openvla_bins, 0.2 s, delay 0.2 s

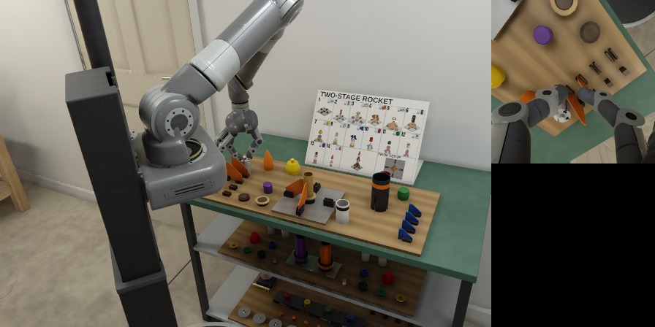R -4 -34 1589, 8 86 50, -97 18 -17, 12, tips 0 -19 176, 30 125 157, 0 17 178, -30 125 157. Base. Camera 912, -9 -86 -50

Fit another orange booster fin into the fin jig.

112 128 141 124 82 100 21 128 128 128 128 128 128 128 128 128 128 128 128 128 128 128
